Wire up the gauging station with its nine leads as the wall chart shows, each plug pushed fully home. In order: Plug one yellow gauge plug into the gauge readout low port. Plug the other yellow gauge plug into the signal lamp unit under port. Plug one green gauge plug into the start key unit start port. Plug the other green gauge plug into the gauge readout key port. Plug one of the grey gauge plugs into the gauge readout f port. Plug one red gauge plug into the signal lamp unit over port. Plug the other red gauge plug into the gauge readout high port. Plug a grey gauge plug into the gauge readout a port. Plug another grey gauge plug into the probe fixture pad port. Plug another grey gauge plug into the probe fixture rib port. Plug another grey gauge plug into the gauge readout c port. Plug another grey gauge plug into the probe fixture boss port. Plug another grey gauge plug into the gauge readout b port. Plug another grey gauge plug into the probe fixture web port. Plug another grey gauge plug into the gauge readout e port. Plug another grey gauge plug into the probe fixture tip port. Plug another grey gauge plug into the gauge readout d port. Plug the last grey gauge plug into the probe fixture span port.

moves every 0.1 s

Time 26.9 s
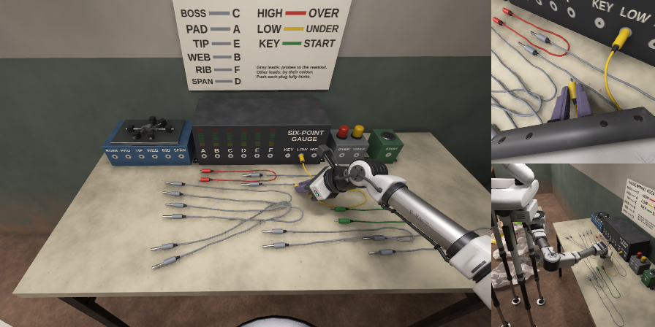C544 R543638369453574547571500571012e597583256 E520544

R527466507500516500500
R540474511500519500500
R549485513500519500500
R552494514501519500500
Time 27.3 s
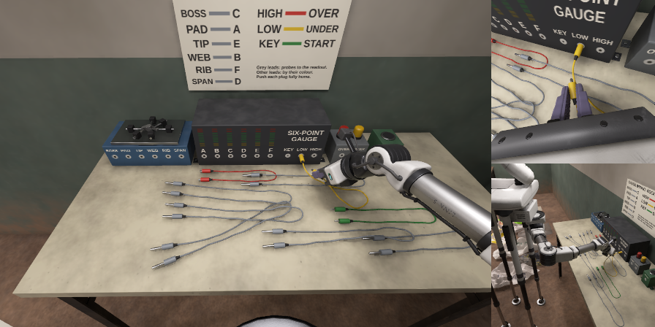C544 R558627373465574557586501551012e598573253 E520544

R554498514501520500500
R554500514500520499500
R554501515500520499500
R551503517501520499500
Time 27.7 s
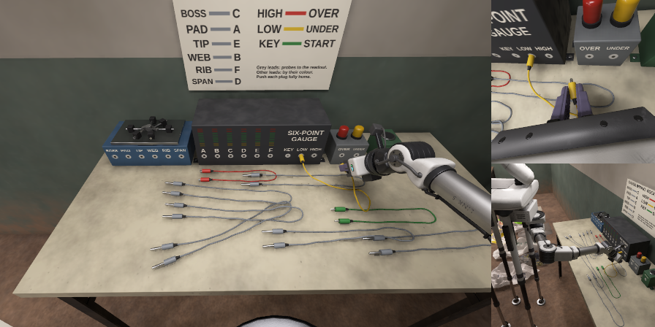C544 R580627379483574564597501525012e597570253 E520544

R546507521501519499500
R536511522500516500500
R521514521500510500500
R508512516500505499500
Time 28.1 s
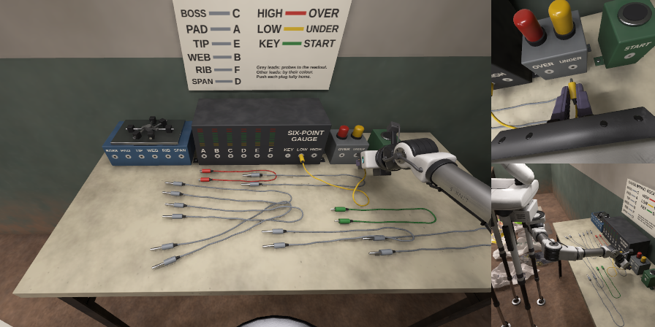C544 R595631388497574567600501503012e596569261 E520544

R501507509
R500502502
hold
hold
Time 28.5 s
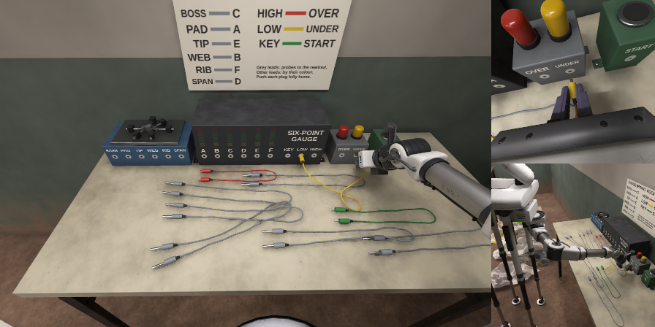C544 R596633390499574567600500501012e596569263 E520544

hold
R499499506501500500500
R500498511
R500499512
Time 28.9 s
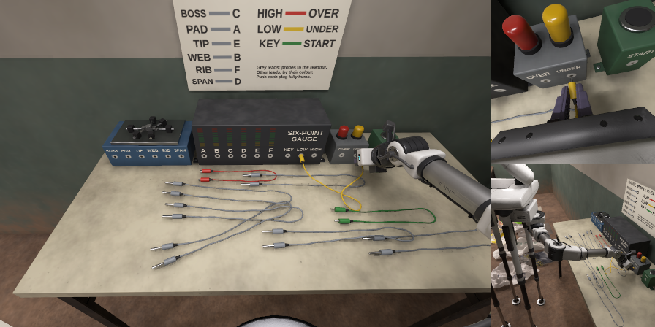C544 R596633392499574567600500502012e596570265 E520544

R501500510
R500500511
R499501513501500500500
R500501512
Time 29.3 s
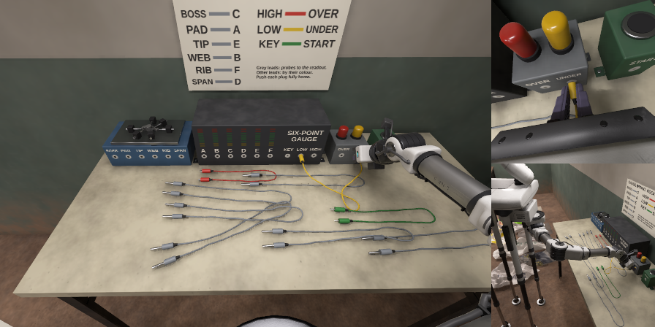C544 R596633396499574567600500501012e595571269 E520544

R500501510
R500501508
R500501509
R500501506
R500500503
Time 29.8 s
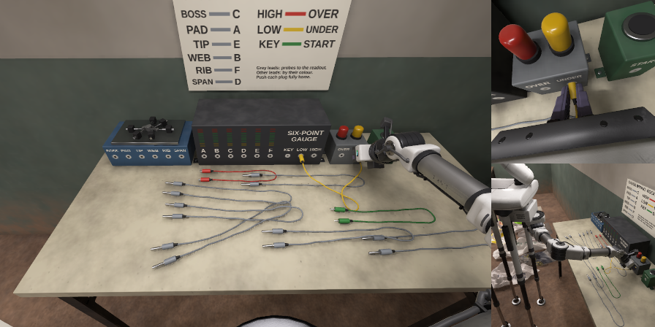C544 R596633396499575566600500501012e595571270 E520544

hold
R499500503
R499500503
hold
R500500500500500500500
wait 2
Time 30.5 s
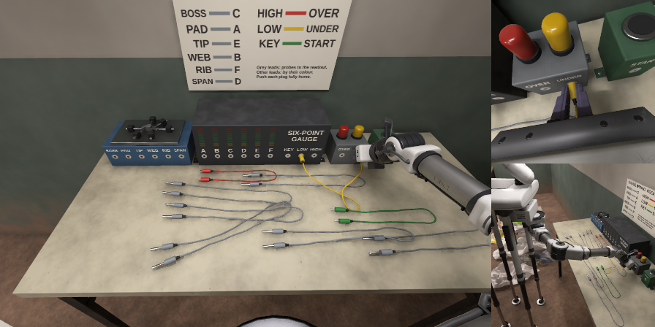C544 R596633396499574567600500501012e595571269 E520544

hold
R500501500500500500510
hold
hold
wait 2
